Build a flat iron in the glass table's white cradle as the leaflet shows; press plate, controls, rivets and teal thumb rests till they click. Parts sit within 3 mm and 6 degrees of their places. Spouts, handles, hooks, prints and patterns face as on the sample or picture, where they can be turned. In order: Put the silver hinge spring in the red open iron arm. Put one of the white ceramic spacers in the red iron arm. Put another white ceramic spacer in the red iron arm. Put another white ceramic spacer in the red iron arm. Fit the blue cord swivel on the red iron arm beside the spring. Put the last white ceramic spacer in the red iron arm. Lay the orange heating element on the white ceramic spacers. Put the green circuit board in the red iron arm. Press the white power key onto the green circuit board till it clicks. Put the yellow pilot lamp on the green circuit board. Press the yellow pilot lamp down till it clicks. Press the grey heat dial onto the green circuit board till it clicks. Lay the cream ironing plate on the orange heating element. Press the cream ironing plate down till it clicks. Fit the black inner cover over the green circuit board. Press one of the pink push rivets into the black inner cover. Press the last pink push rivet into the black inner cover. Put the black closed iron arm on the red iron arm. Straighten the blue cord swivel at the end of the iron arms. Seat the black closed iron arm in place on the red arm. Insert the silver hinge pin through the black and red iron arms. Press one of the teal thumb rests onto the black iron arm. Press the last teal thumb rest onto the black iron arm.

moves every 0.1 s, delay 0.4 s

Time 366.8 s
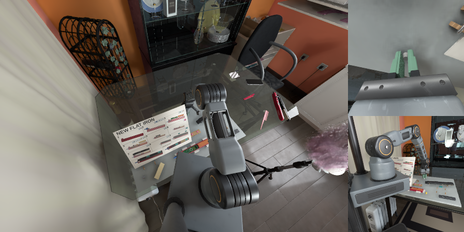C557 R528695384500600500447500415012e536582329 E512558

R531466462499504500500
R523471453499504500500
R511480452500503499500
R503487457500502499500
R499493469499502500500
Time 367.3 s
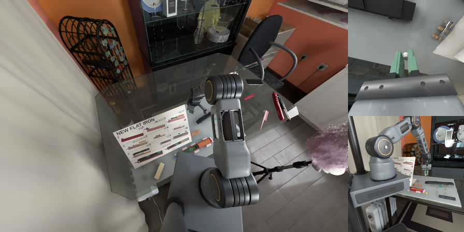C557 R539679376500600500444500417012e543564322 E512558

R499496481
R500499492
R500500498
R500500500
hold
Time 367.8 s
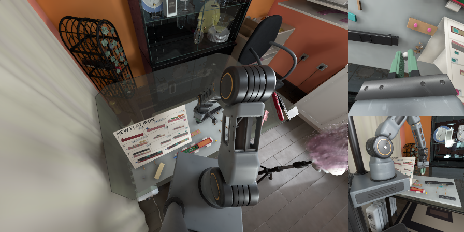C557 R545669354500600500439500420012e546548308 E512558

hold
B492500502
B478500504
B463500507
B451500510
B445499512
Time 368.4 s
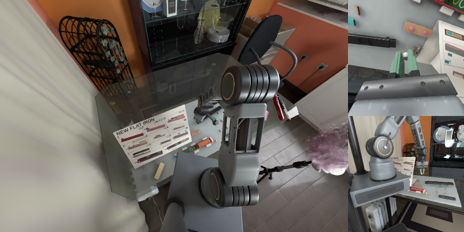C557 R545669351500600499439499421012e546547307 E512558

B443499512
B446499510
B454500507
B467500505
B482500503
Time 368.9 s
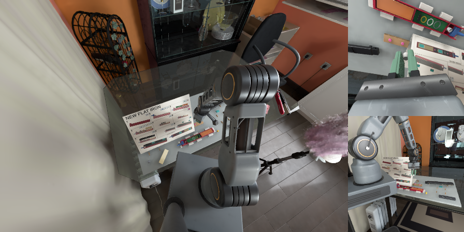C557 R545669352500600500439500421012e547547310 E512558

hold
hold
hold
hold
R500504500
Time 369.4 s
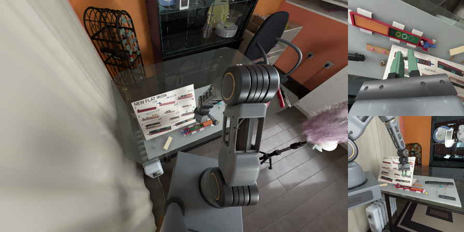C557 R545669352500600500439500421012e546547308 E512558

R500510500
R500515500
R501518500
R501520501
R500521500
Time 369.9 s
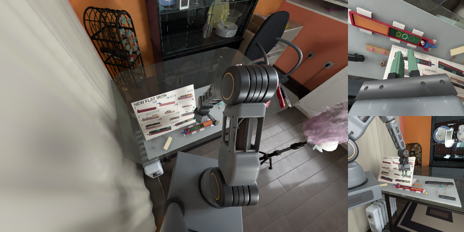C557 R545670352500600500439500421012e546547308 E512558

R500520500
R501520500
R501520500
R500519500
R500516501501501500500
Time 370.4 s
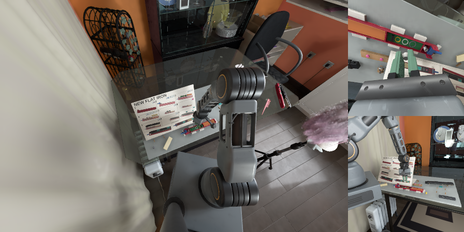C557 R545681352500600499439499421012e546554314 E512558

R500512500
hold
R500501500
hold
hold
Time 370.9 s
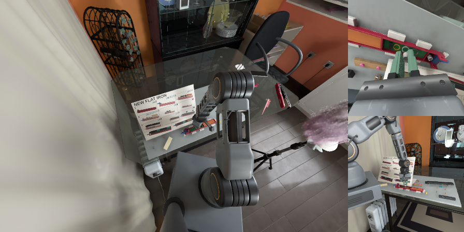C557 R545690352500600500439500421012e546561320 E512558

R501503500
R501505501499499500500
R501506501
R500504500500500500500
R500504500
R500504500
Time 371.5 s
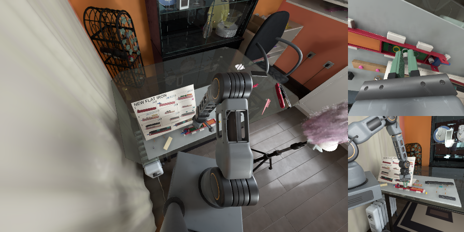C557 R545692352500600500439500421012e546563321 E512558

hold
hold
hold
R500504500
R500507500
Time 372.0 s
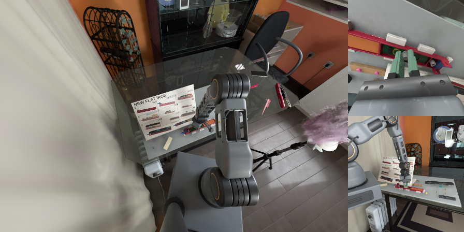C557 R546694352500600500439500421012e546565322 E512558

R500510500
R500513500
R500513500
hold
R500510500
R500506500
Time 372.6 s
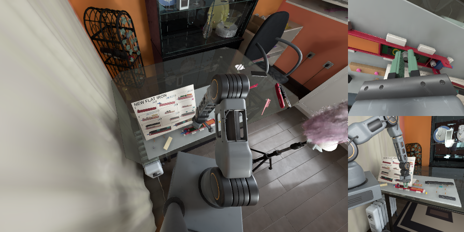C557 R545695353500600500439500421012e546565323 E512558

R500504500
R500502500
R500501500
hold
hold
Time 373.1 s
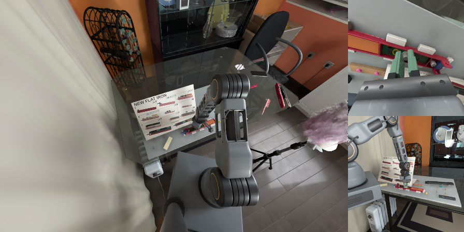C557 R545694352500600500439500421012e546565323 E512558

R500499500
R500497500
hold
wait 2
R500502500
R500504500
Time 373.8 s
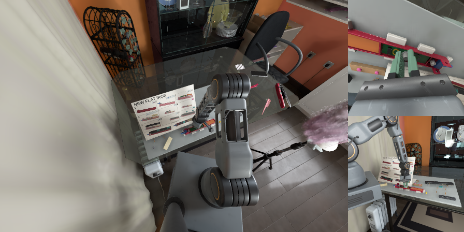C557 R545694352500600500439500421012e546565322 E512558

hold
hold
hold
hold
R500501500500500500510
R500501500500500500505
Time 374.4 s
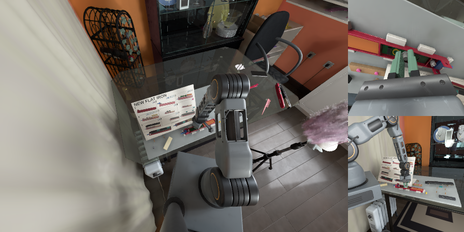C557 R545695352500600500439500421012e546565323 E512558

hold
hold
hold
hold
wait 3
R501495500
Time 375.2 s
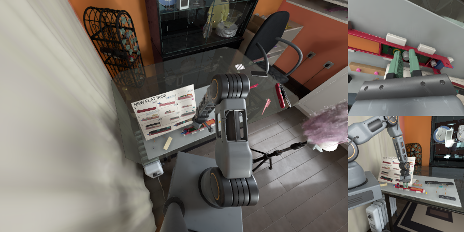C557 R545695352500600500439500421017e546565323 E512558

R502489499
R511483498500499500500
R524479497500498500540
R540479495500497500540
R551483495500497500540
R557488500499496500540
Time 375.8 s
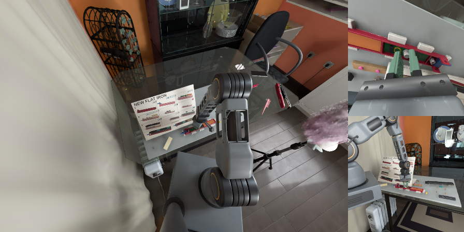C557 R546691352500600500439500421017e546563321 E512558

R559493508499496500500
R557499519500496500500
R551505527500496499500
R542509527500496499500
R533511522500497499500
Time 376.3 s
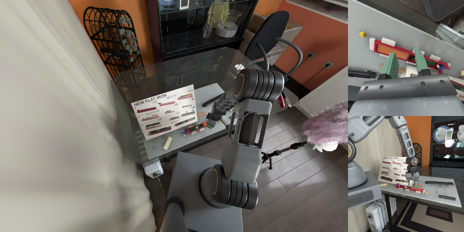C557 R571682351499600499444499417043e560556315 E512558

R519512513
R507512506
R500508502
hold
hold
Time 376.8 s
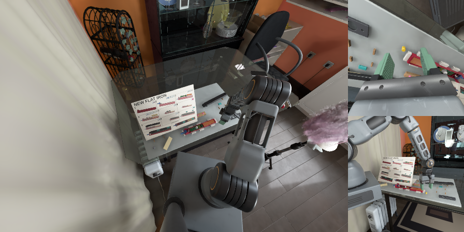C557 R594686363500600499449499414060e574565318 E512558

hold
R500504500500500500464
R500509500
R499514500
R499516500
R499514500
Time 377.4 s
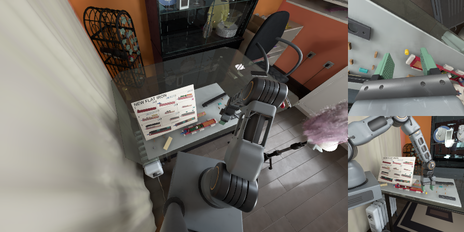C557 R594688363500600499449500414060e575569320 E512558

R500509500
hold
R501501500
R500500500501500500475
hold
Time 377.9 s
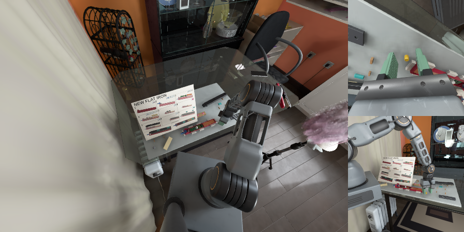C557 R594695363500600499449499414038e576574322 E512558

R500500500
hold
hold
hold
hold
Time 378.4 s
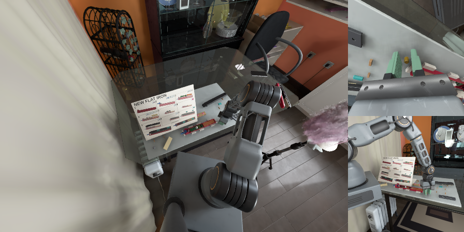C557 R594696363500600500449500414019e576574322 E512558

hold
R500495500
R499489500
R493483502500498500500
R484479503499495500500
R469479506499492500500
R456481507500489501500
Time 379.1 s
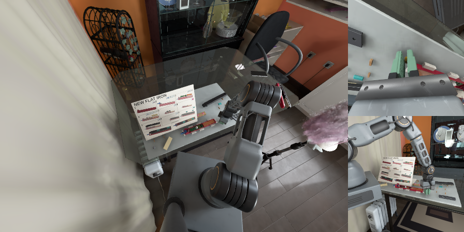C557 R594696363500600500449500414010e576574322 E512558

R448487502500487501500
R446493493500486500500
R450502482500486500500
R457508474500487501500
R467512475500489501500
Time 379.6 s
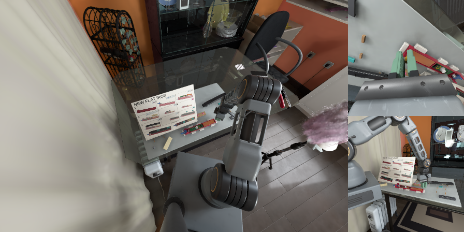C557 R582686366500600500460500409010e567565320 E512558

R476513480500492500500
R486514488
R495512496
R500507500
hold
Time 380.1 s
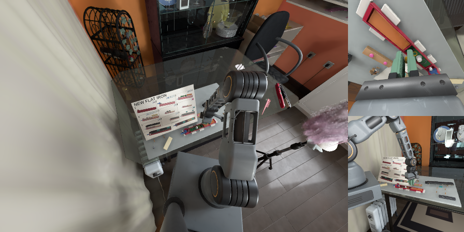C557 R557687357500600500483500401010e553561320 E512558

hold
hold
R500502500
R499505500
R499505500
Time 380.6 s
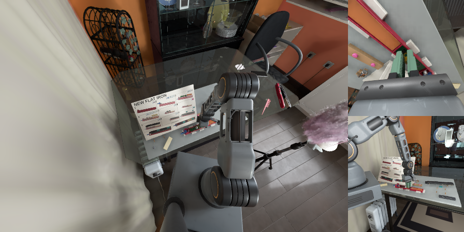C557 R553691354500600500486500401010e551563321 E512558

R500504500
R500504500
R500504500
R500503501
hold
hold
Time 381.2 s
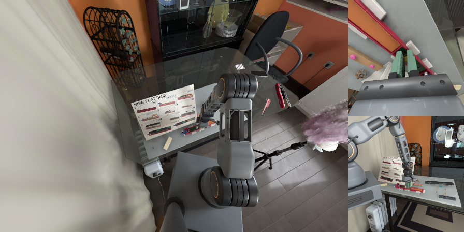C557 R553693354500600500486500401010e551565322 E512558

hold
R500504500
R500507500
R500510500
R500513500499500500500
R500513500
hold
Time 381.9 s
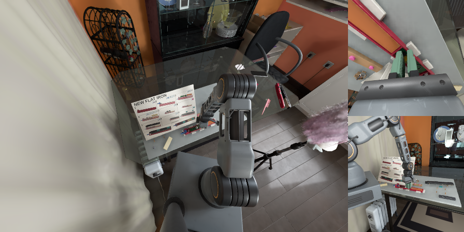C557 R553694354500600500486500401010e551565323 E512558

R501509499
R501506499
R500503499
R500501499
hold
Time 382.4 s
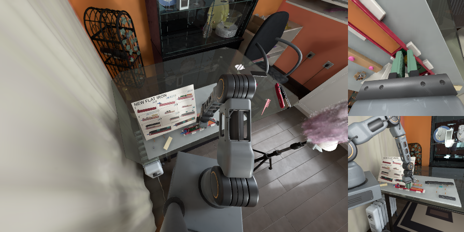C557 R553695355499600500486500401010e551566324 E512558

hold
R500499500
R500497500
hold
hold
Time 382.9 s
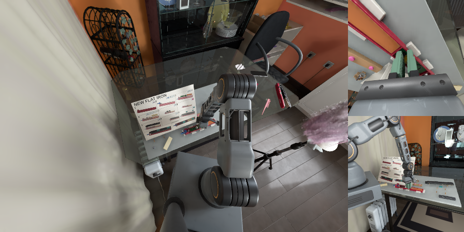C557 R553694354500600500486500401010e551566323 E512558

hold
R500502500
R500503500
R500503500
hold
hold
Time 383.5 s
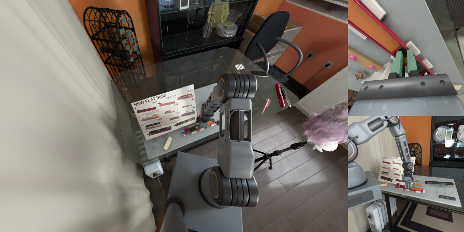C557 R553694354500600499486499401010e551565323 E512558

R500501500500500500510
R500501500500500500505
hold
hold
hold
hold
